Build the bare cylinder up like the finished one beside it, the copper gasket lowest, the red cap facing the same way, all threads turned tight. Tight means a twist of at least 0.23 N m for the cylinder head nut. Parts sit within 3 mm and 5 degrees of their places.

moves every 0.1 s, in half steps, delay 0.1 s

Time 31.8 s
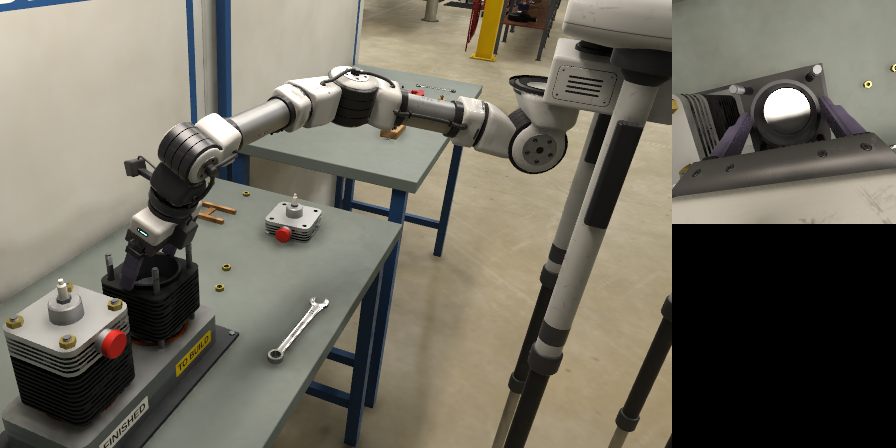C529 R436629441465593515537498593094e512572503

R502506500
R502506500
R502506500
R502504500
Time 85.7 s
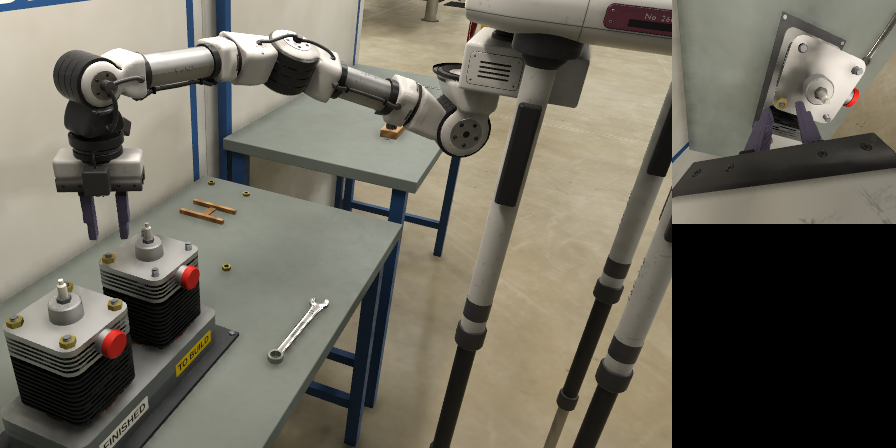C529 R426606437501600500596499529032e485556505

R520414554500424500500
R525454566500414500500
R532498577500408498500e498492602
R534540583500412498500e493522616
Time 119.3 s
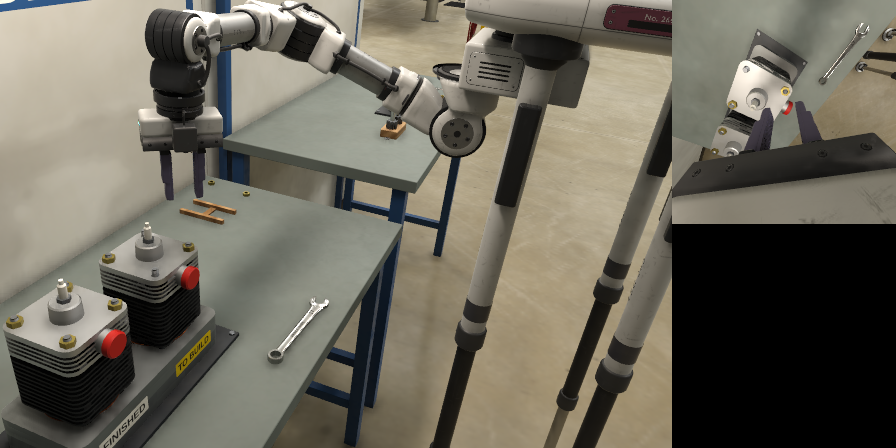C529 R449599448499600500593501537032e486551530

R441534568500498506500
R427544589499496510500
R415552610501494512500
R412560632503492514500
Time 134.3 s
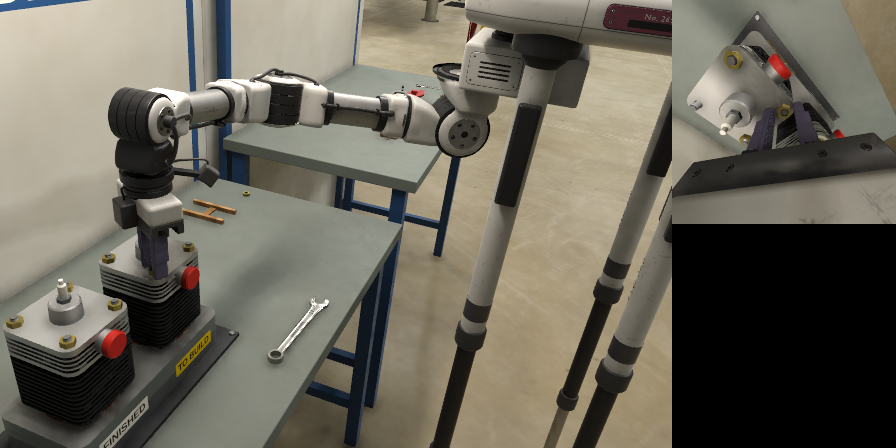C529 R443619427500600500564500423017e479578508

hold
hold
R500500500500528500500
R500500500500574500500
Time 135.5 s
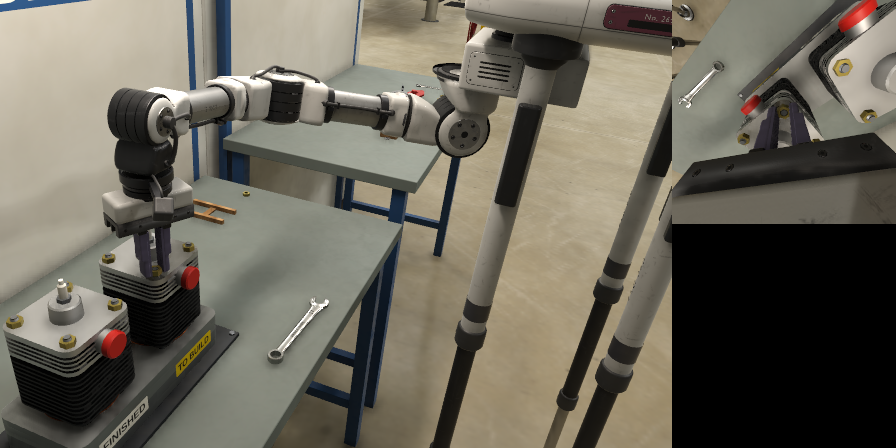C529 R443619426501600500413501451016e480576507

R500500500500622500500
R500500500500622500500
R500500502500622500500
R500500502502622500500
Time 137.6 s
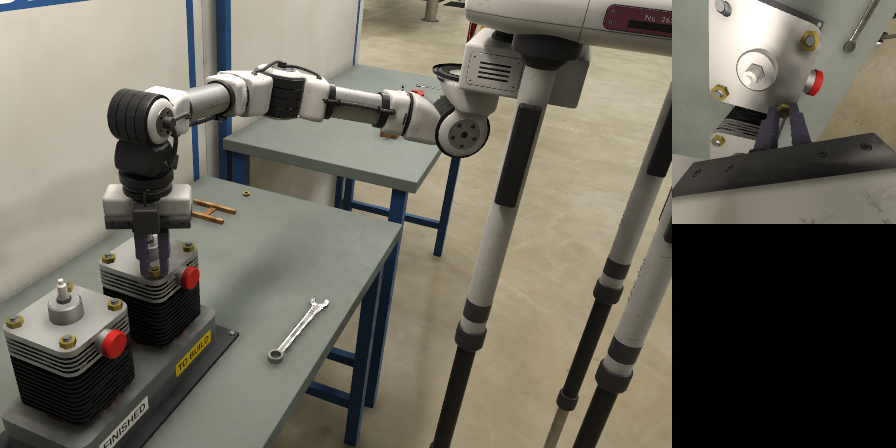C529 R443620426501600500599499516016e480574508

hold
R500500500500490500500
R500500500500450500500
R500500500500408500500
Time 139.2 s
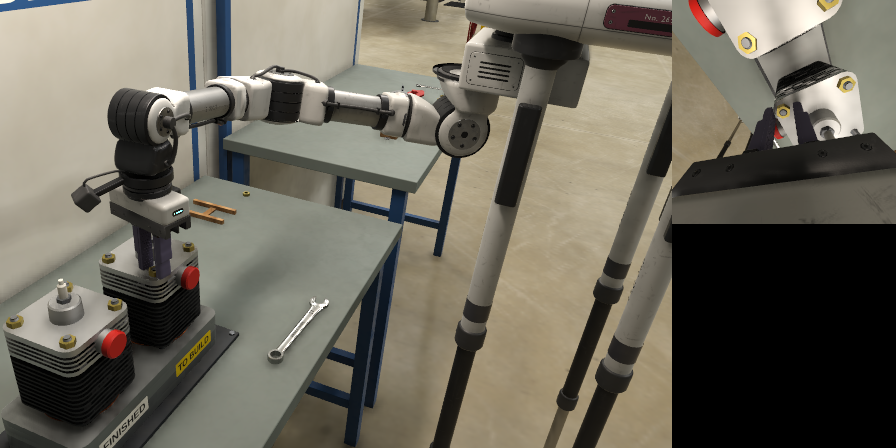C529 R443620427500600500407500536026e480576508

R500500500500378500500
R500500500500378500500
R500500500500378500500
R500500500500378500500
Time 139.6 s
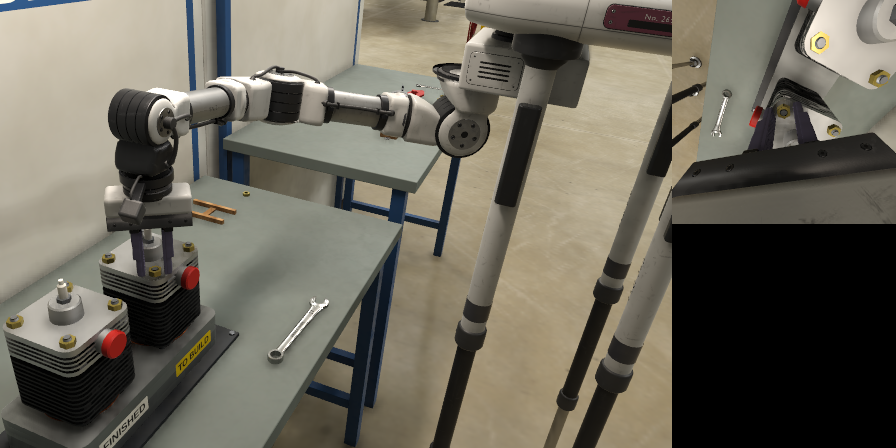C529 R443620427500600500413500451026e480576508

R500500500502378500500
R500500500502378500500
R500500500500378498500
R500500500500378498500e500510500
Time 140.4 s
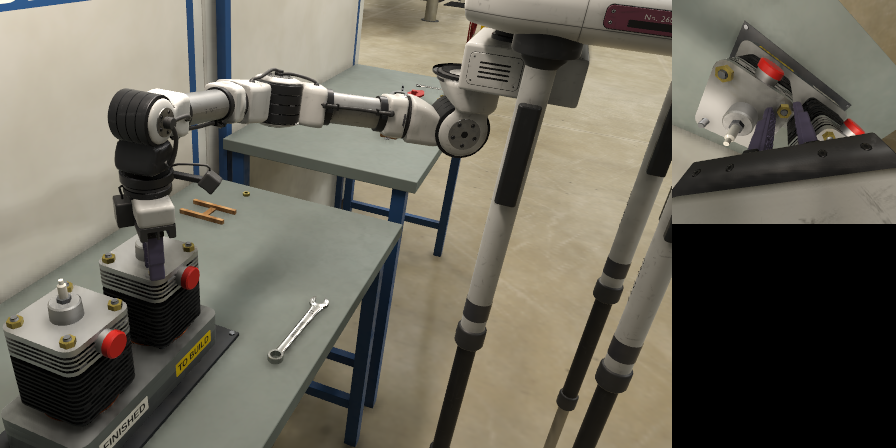C529 R443620427501600500559500420026e480577507

hold
hold
R500500500500502500474
hold
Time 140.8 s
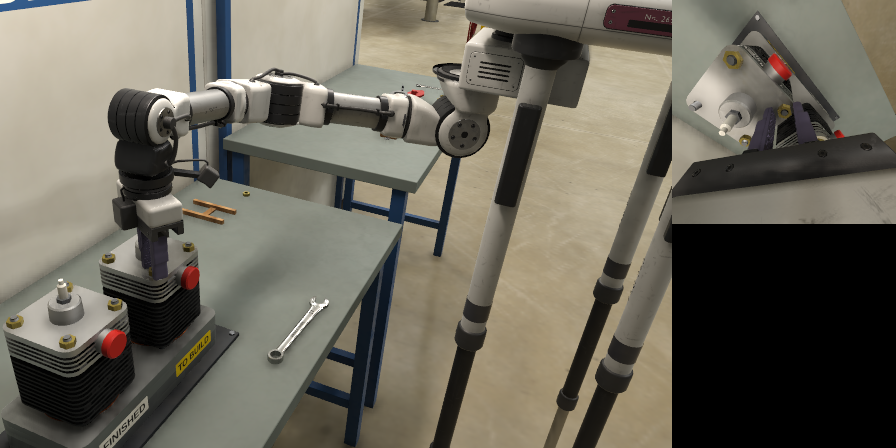C529 R443620427500600500564500423026e480577507

hold
hold
hold
hold
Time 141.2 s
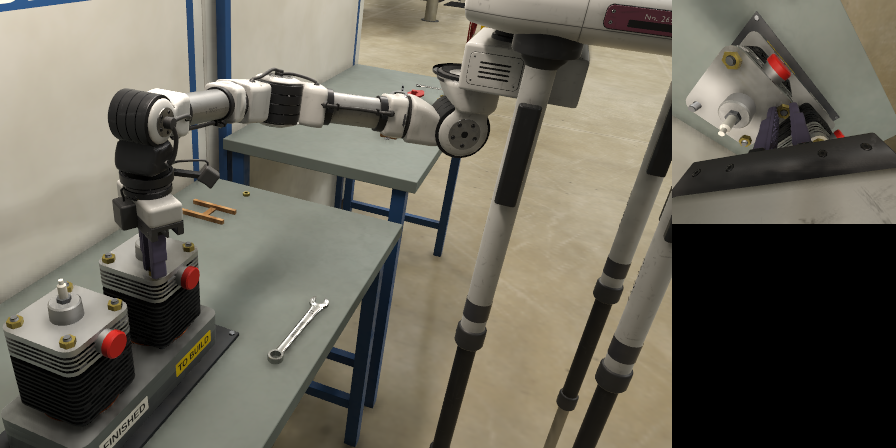C529 R443620426500600500563500423016e479577507

R500500500500508500500
R500500500500548500500
R500500500500592500500
R500500500500616500500
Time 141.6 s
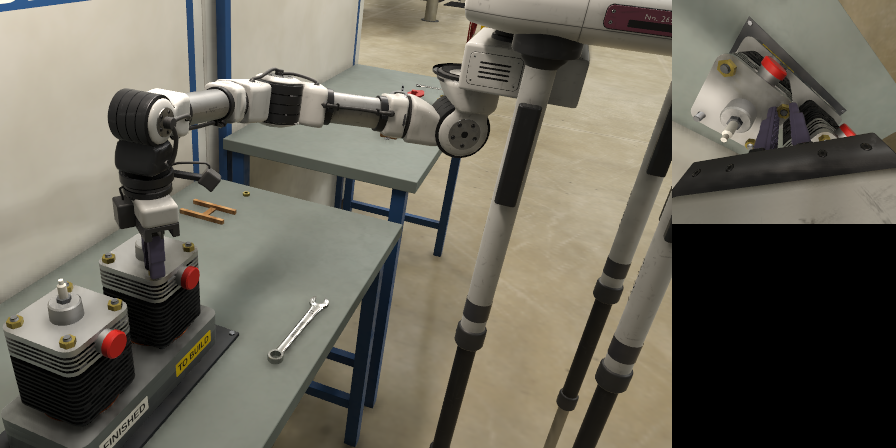C529 R443620426501600500535500406016e480577507

R500500500500622500500
R500500500500622500500
R500500500500622500500e500504500
R500500500500622500500
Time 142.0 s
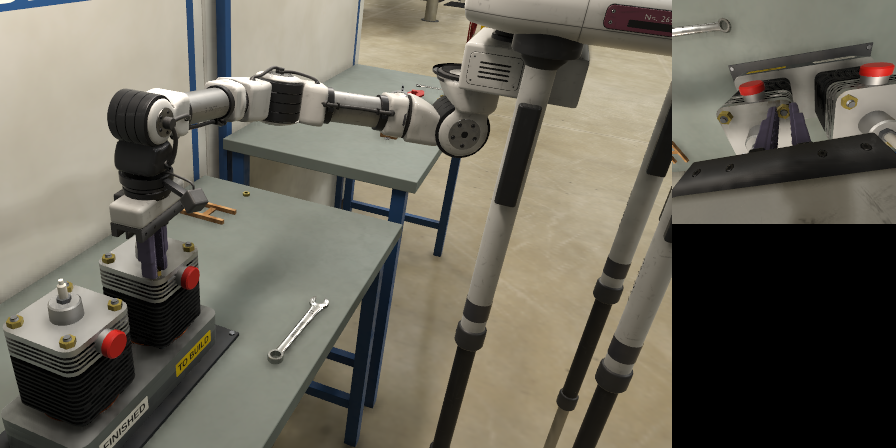C529 R443620426501600500451501413016e480577507

R500500500500622500500
R500500500500622500500
R500500500500622500500
R500500500500622500500
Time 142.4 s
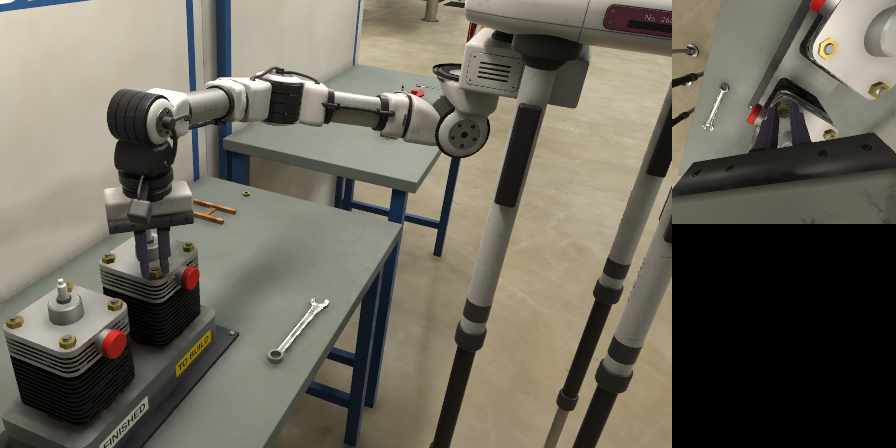C529 R443620426501600500404501471016e480577507

R500500500502622502500
R500500500502622500500
R500500500500622500500e500504502
R500500500500622502500
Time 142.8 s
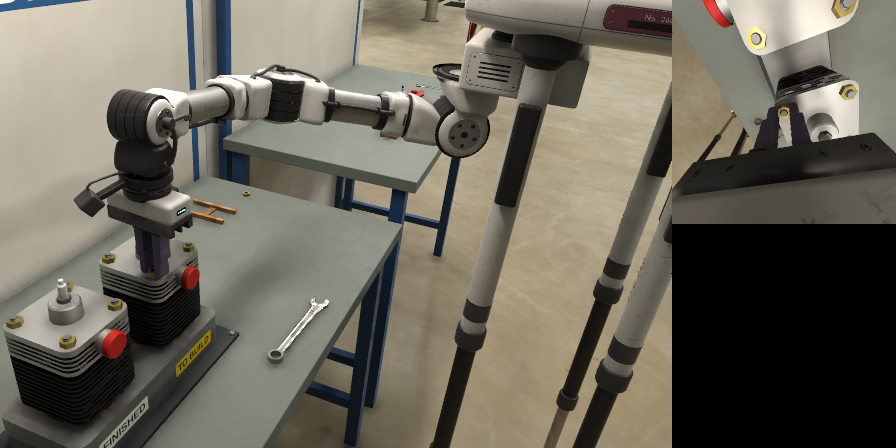C529 R443620426501600500422500563016e480576507

R500500500500622500500
R500500500500622500500
R500500502500624500500
R500500502500624500500
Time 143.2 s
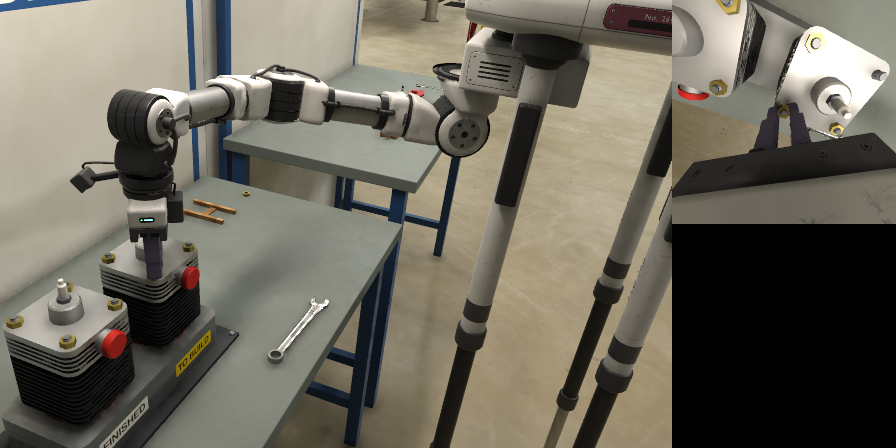C529 R443620426501600500499500600016e480575508

R500500502502622500500
R500500500502622500500
R500500500502622500500
R500500502500622500500
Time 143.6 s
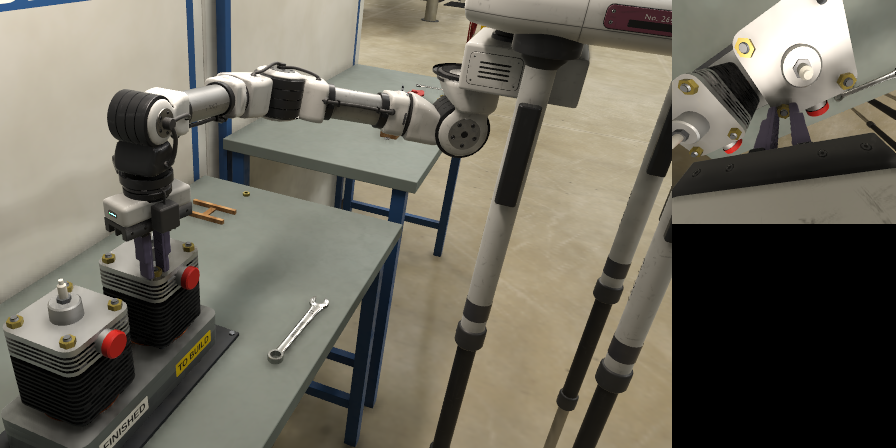C529 R443620426501600500576499565016e480574508

R500500502500614500500e498502498
R500500502502574500500
R500500502502530500500
hold
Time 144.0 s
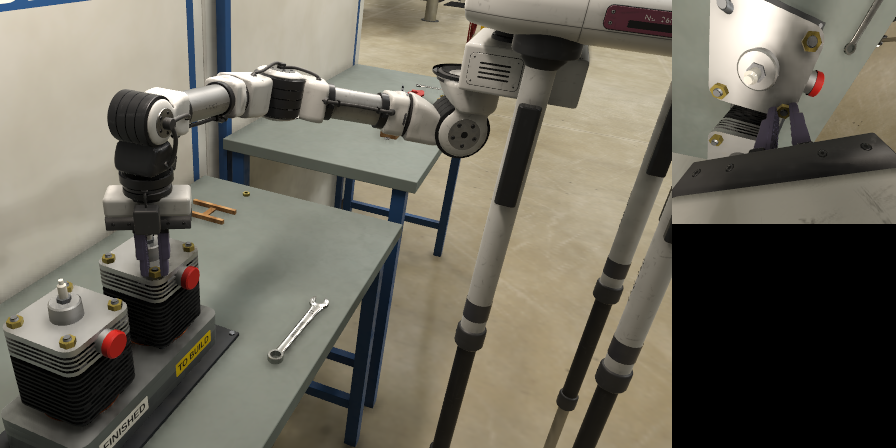C529 R443620426501600500599499517016e480574508

hold
R500500502500500500510
hold
hold
hold
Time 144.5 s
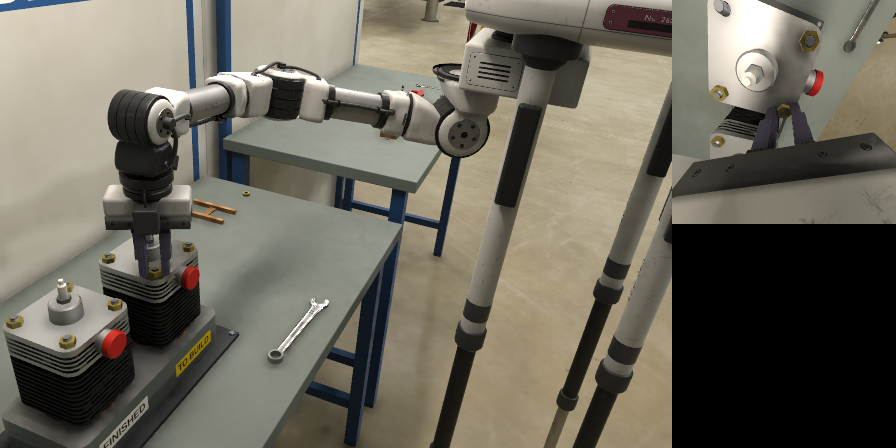C529 R443620427501600500599499516026e480574508

R500500500500490500500
R500500498500450500500
R500500498500408500500
R500500500500384500500
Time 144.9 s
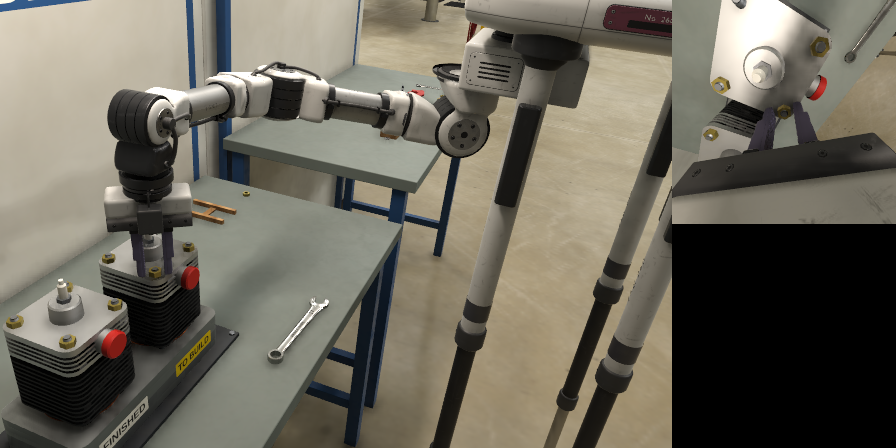C529 R443620427501600500593499538026e480574508

R500500500500378500500
R500500500500378500500
R500500500500378500500
R500500500500378500500
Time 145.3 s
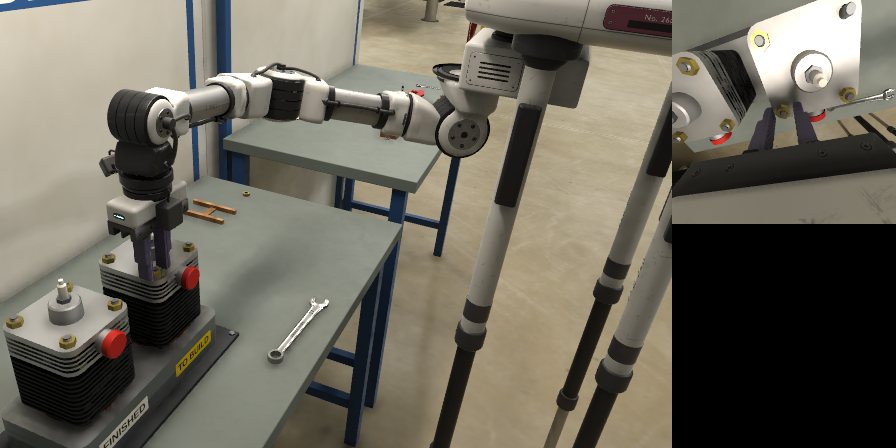C529 R443620427501600500532499595026e480575508

R500500500500378500500
R500500500500378500500
R500500500500378500500
R500500500500378500500
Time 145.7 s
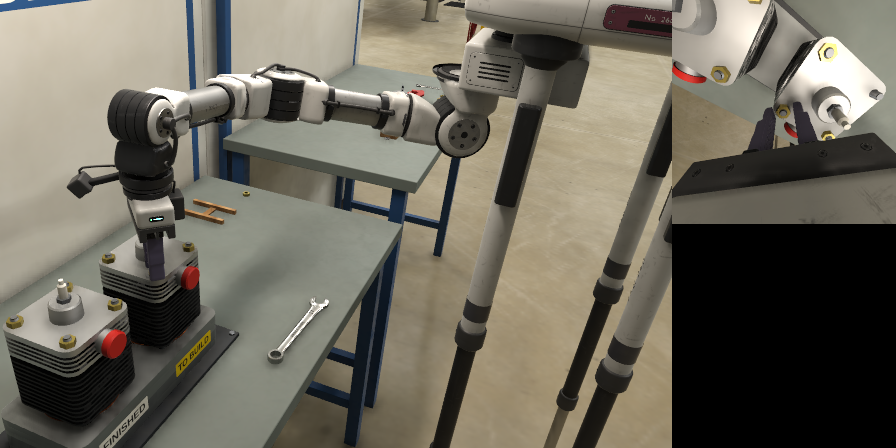C529 R443620427501600500439500579026e480575508

R500500500500378500500
R500500500500378500500e498510498
R500500500500378500500
R500502500500378498500
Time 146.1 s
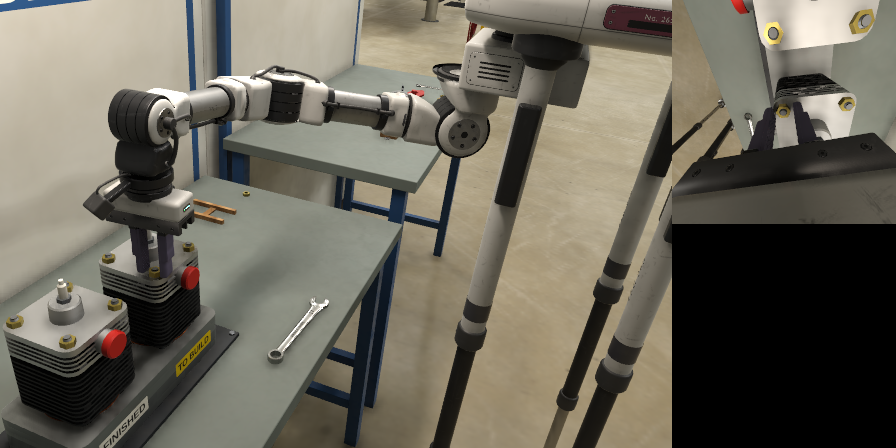C529 R443620427500600500401500515026e480576508

R500500500500378500500
R500500500500378500500
R500500500500378500500
R500500500500378500500
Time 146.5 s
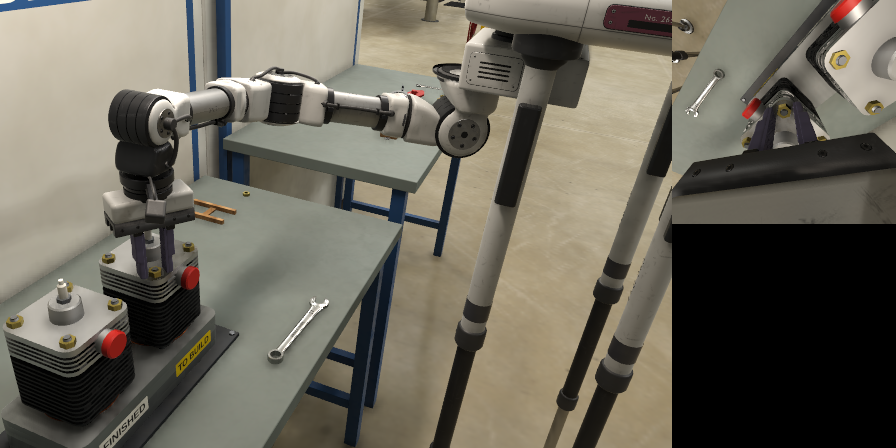C529 R443620427500600500433501426026e480577508

R500500498500378500500
R500500500500378500500
R500500500500378498500
R500500500500378498500
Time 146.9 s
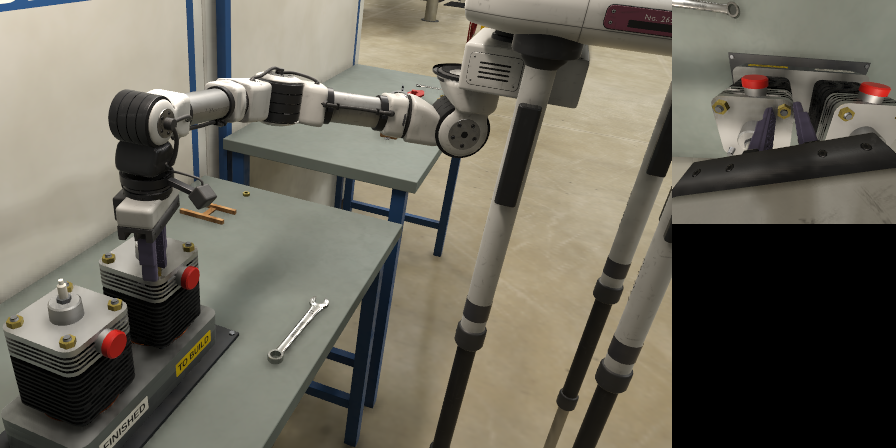C529 R443620427500600500503500400026e480577508

R500500500500384500500
R500500500500426500500
R500500500500470500500
hold
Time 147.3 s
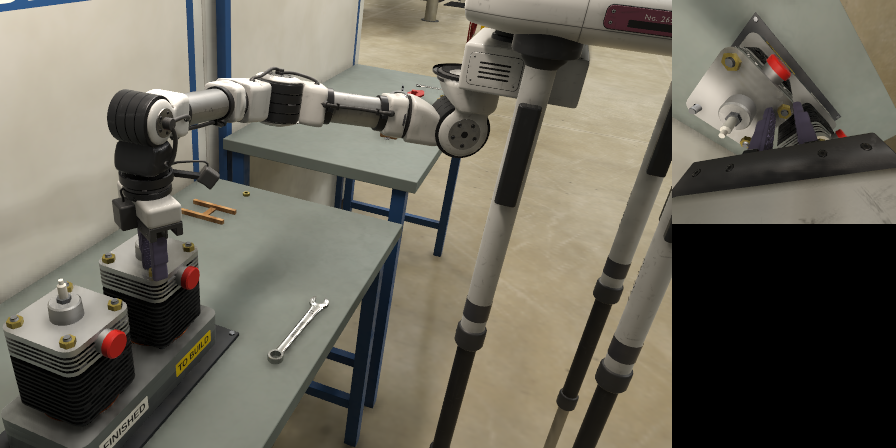C529 R443620427501600500564499423026e480577507

hold
R500500500500502500474
Re500504500
hold
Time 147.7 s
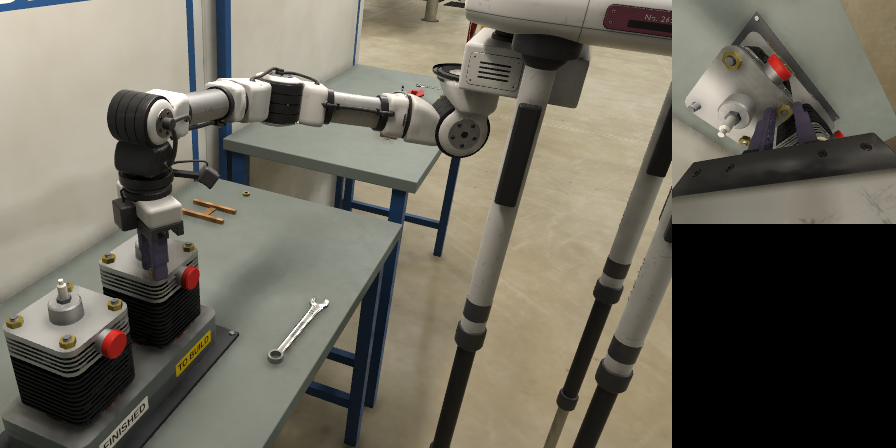C529 R443620427501600500563500423026e480577508

hold
hold
hold
R498500500500508500500
R498500500502548500500
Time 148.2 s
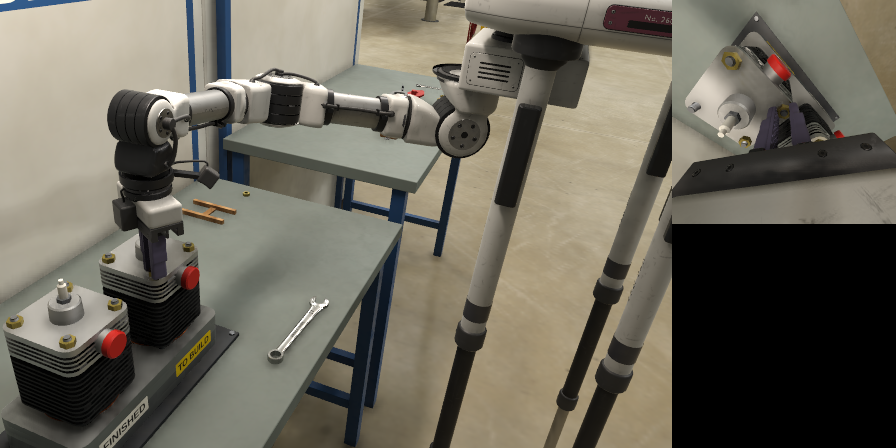C529 R443620427501600500562499421016e480577507

R500500500502592502500
R500500500500618502500
R498500500500622502500e500504502
R498500500500622500500
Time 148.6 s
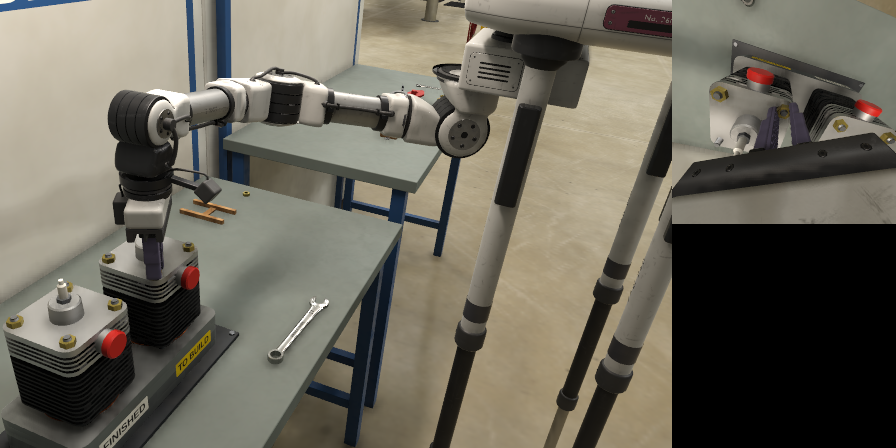C529 R443620426501600501492501400016e480577507

R498500500500622500500
R500500502500622500500
R500500502500622502500
R500500502500622502500
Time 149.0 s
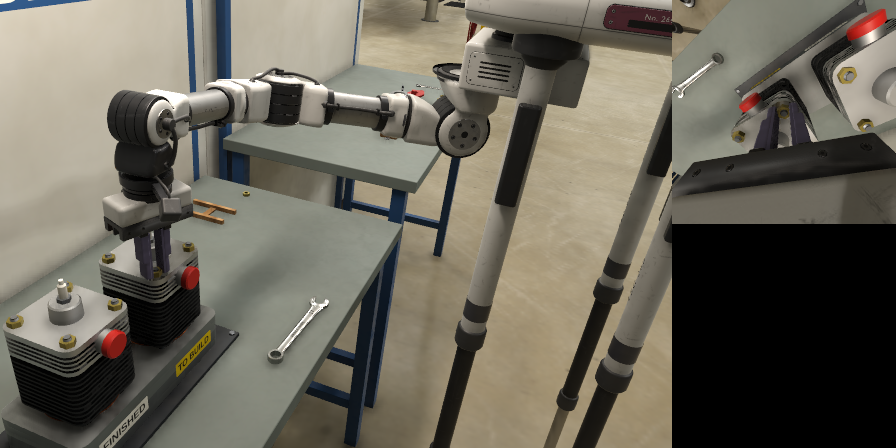C529 R443620426501600500419501441016e480577507

R500500502500622500500
R500500502500622500500
R500500502500622500500
R500500502500622500500e498504498
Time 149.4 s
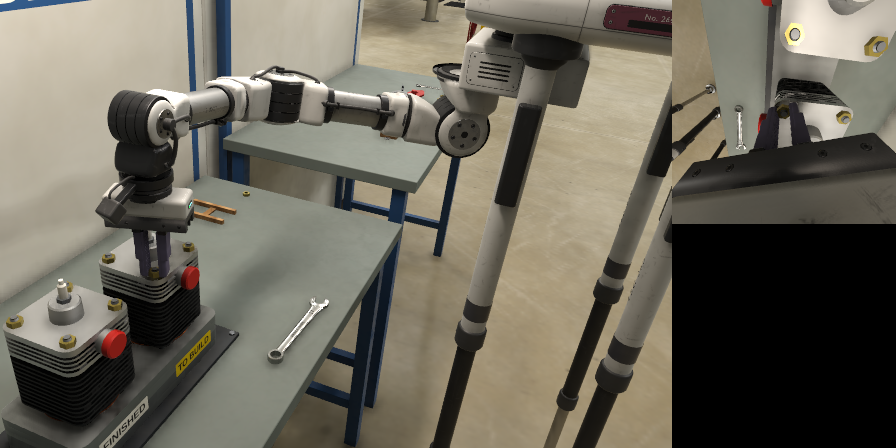C529 R443620426501600500403501524016e480576508

R500500502500622500500
R500500502502622500500
R500500502502624500500
R500500502500624500500
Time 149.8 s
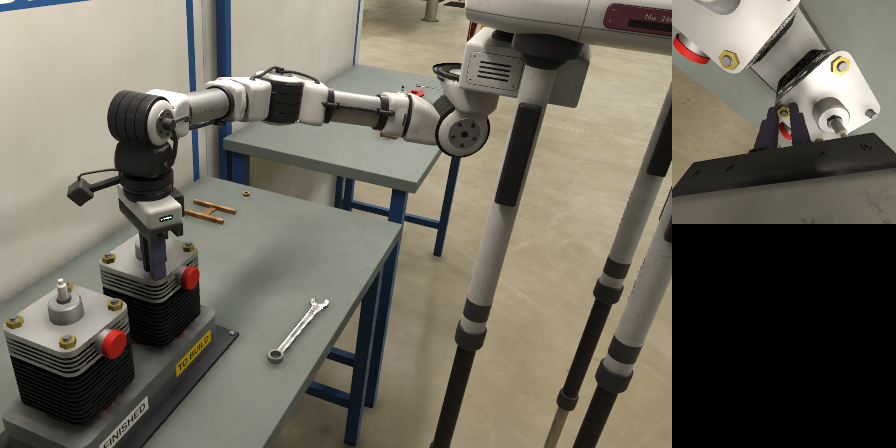C529 R443620426501600500457500590016e480576508

R500500502500622500500
R500500502502622500500
R500500502502622500500
R500500500500622500500
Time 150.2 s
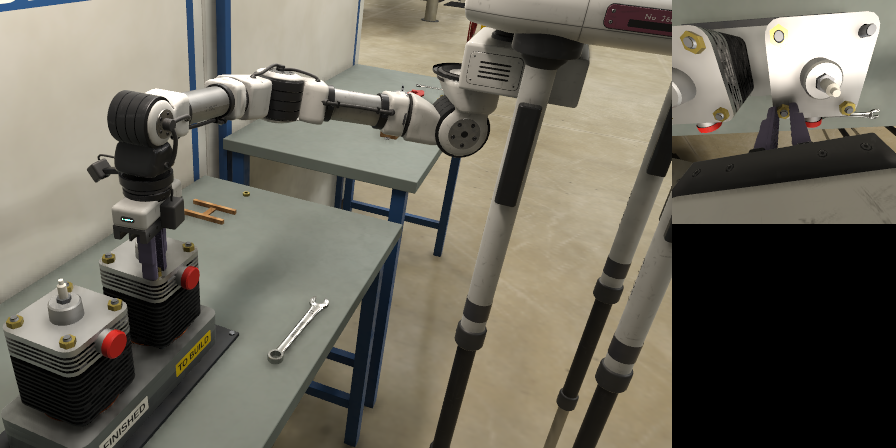C529 R443620426501600500541500591016e480575508

R500500502502622500500
R500500502502622500500
R500500500500614500500e500500500
R500500500500574500500
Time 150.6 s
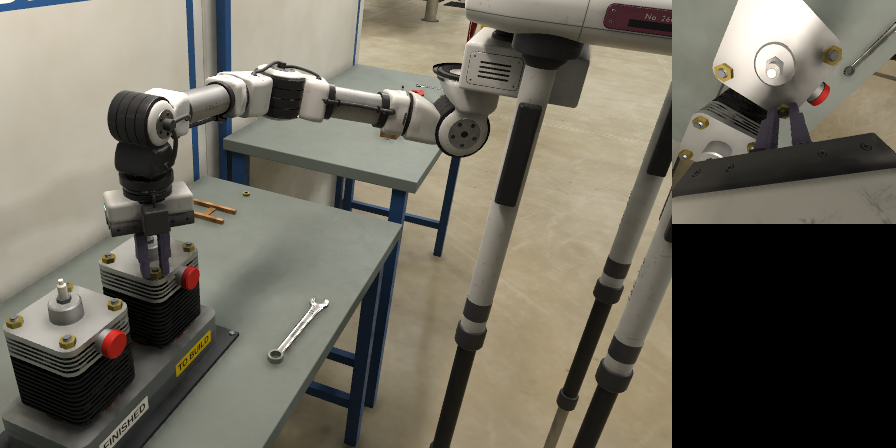C529 R443620426501600500596499529016e480574508

R500500500500530500500
hold
hold
R500500500500500500510
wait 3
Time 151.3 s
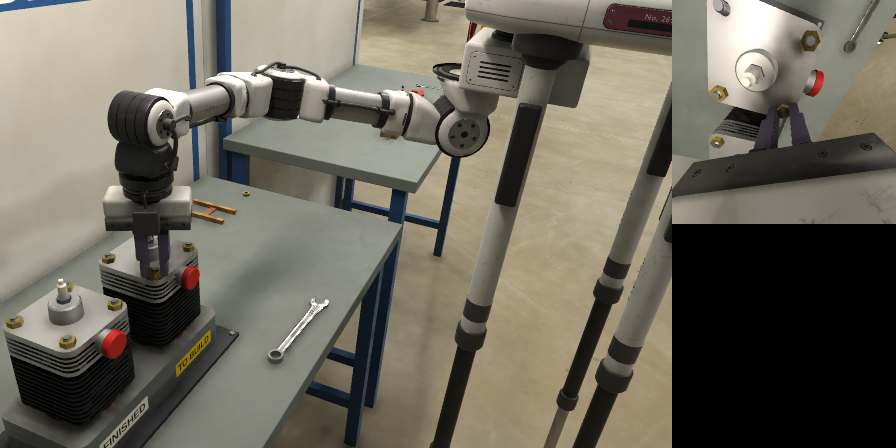C529 R443620426501600500599499516016e480574508

hold
hold
R500500500500492500500
R500500500500456500500
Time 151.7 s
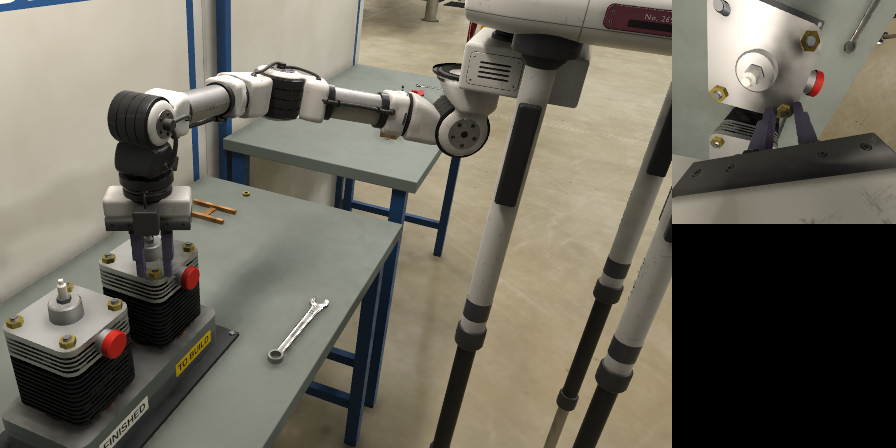C529 R443620427501600500599499516026e480574508

R500500500500416500500
R500500500500394500500
R500500500500390500500
R500500500500390500500
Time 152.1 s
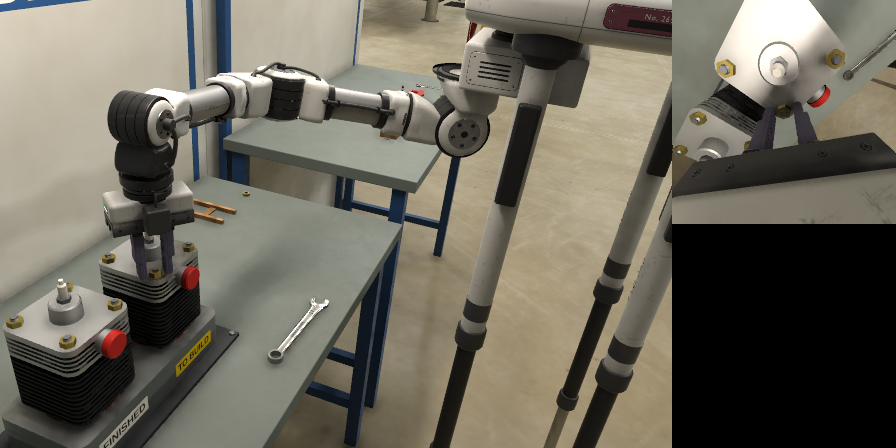C529 R443620427501600500573499568026e480575508

R500500500500392500500
R500500500500392500500
R500500500500390500500
R500500500500390500500
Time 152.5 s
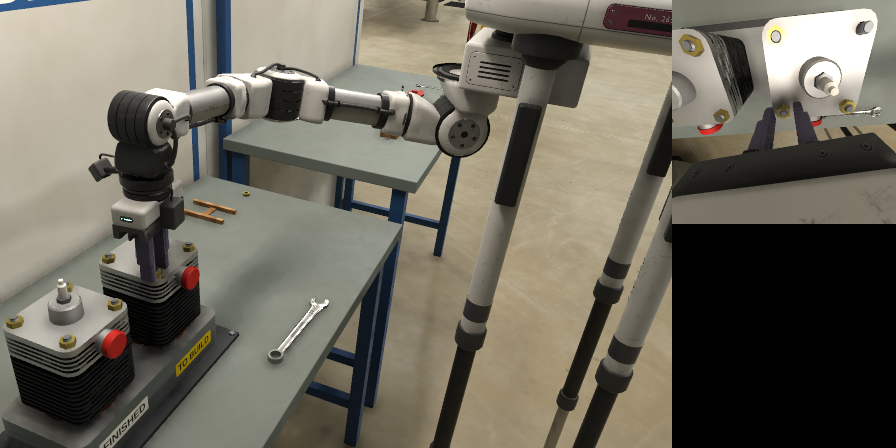C529 R443620427501600500504500600026e480575508

R500500500500390500500e498508496
R500500500500390500500
R500502500500390500500
R500500500500390500500
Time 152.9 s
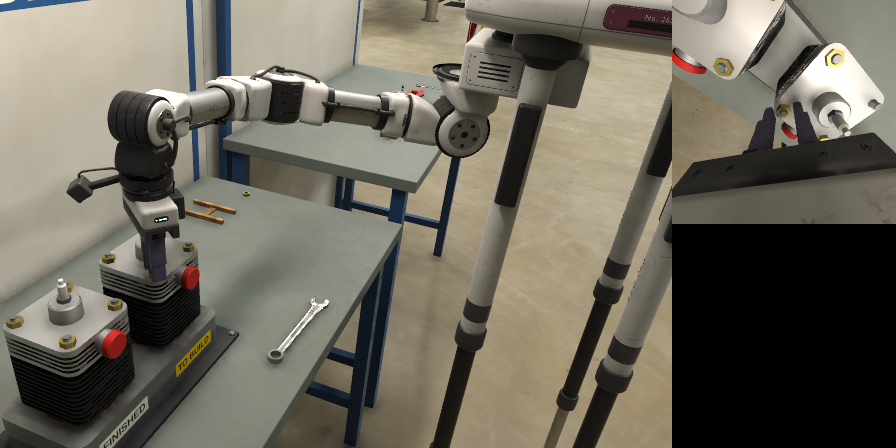C529 R443620427501600500432500573026e480576508

R500500500500390500500
R500500500500390500500
R500500500500398500500
R500500500500434500500
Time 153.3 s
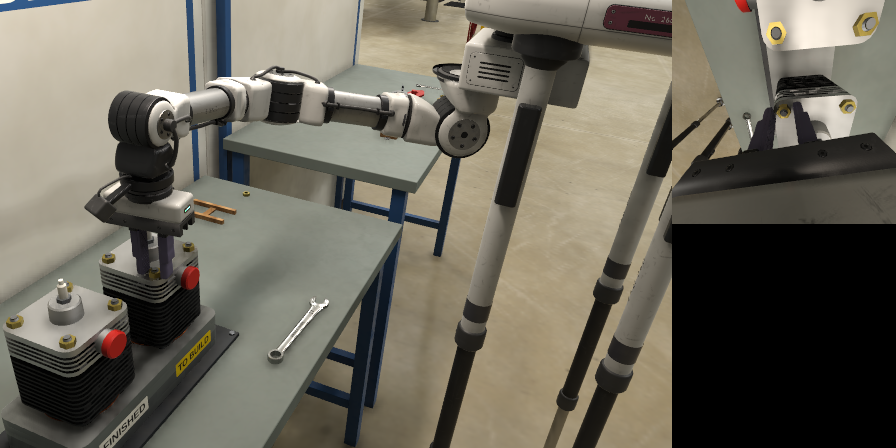C529 R443620427500600500400500504026e480576508

R500500500500474500500
hold
hold
R500500500500500500474
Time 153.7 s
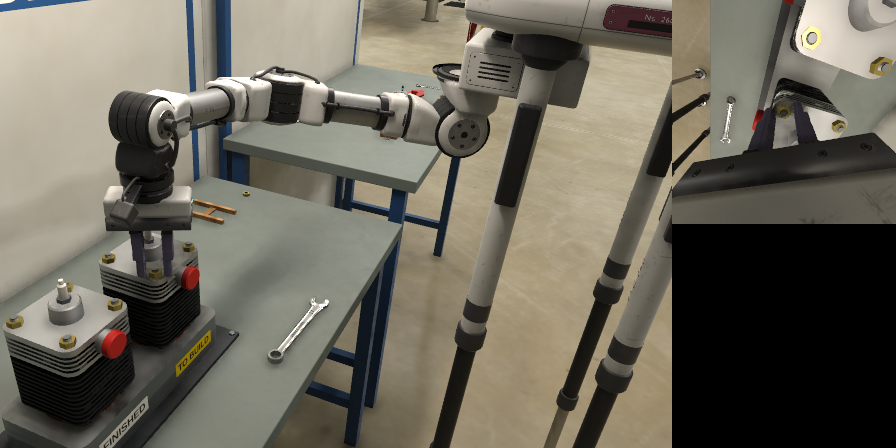C529 R443620427500600500401500484026e480576508

hold
hold
hold
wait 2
R500500500500508500500
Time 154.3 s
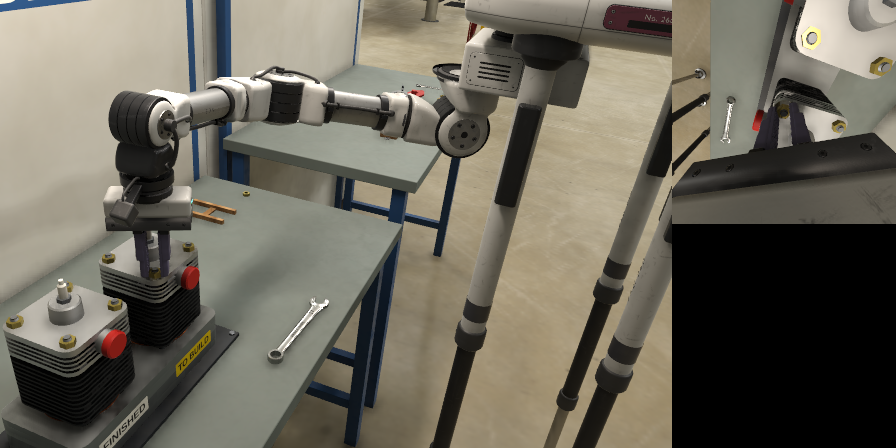C529 R443620427500600500401500484016e480576508

R500500500500548500500
R500500500500592500500
R500500500500618500500e500504500
R500500500500622500500
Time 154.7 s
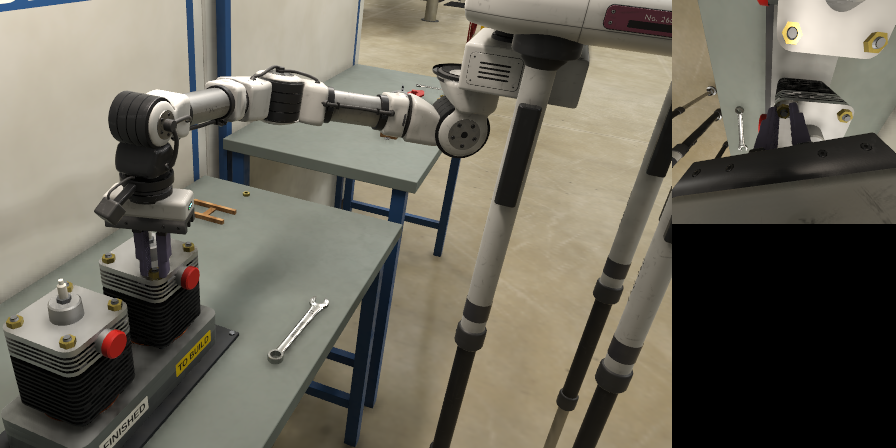C529 R443620427500600500404500527016e480576508

R500500500500622500500
R500500500500622500500
R500500500500622500500
R498500500500622500500
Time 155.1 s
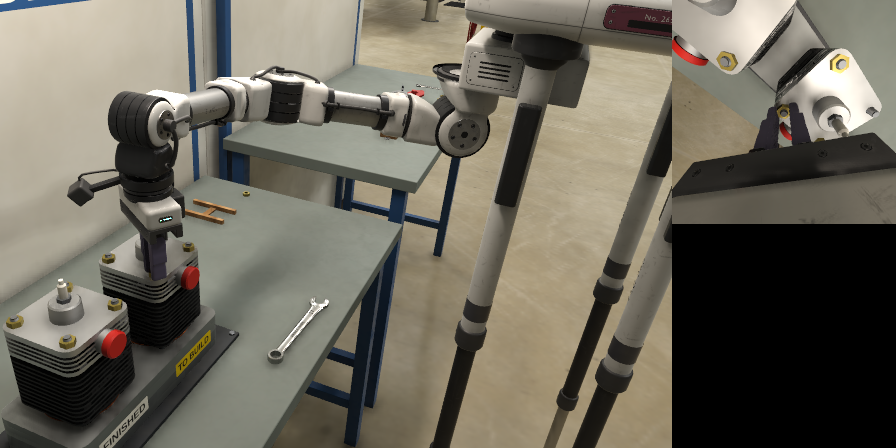C529 R443620426501600500459500591016e480576508

R498500502500622500500
R498500502500622500500
R498500502500622500500
R500500502500618502500e498504500
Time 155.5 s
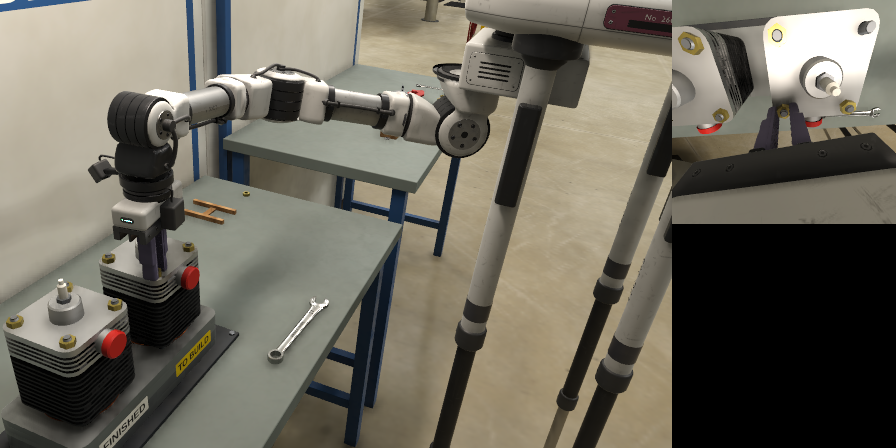C529 R444621426501600500533499595016e480575508

R500500502502598502500
R500500502500574500500
R500500502500554500500
R500500502500544500500
